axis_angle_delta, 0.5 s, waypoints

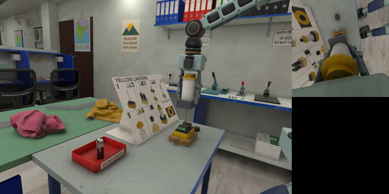R 468 8 194, 0 0 -100, -99 12 0, 61. Base. Camera 317 721 337, 44 -88 -21, -89 -46 6

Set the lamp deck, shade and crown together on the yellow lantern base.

position: 0.0 0.1 -7.6; rotation: 0.03 -0.85 -0.52 0.1; gripper: 5.2
